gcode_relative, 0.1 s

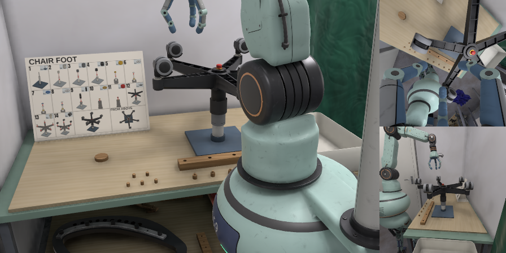R 51 -443 432, -8 -9 -99, -100 1 8, 70, tips 0 -43 147, 37 21 146, -37 21 146. Base. Camera 294 576 581, -21 -89 -40, -97 24 -2

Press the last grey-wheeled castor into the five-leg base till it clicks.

M2
